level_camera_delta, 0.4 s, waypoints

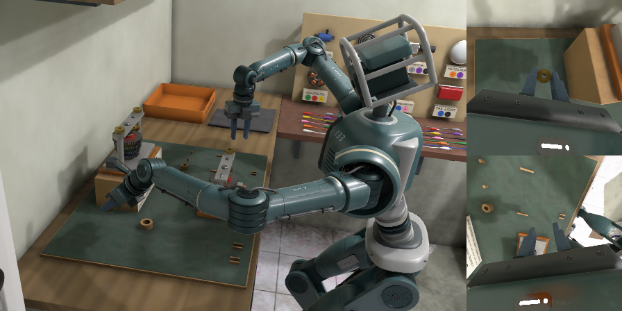R 72 670 1435, -1 100 0, 95 0 32, 34. L -288 745 1081, -61 74 28, 42 0 91, 27. Base. Camera 825, 4 46 89, 100 -8 0

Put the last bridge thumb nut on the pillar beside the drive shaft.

R500500500 L639447535500486500473 B500500500
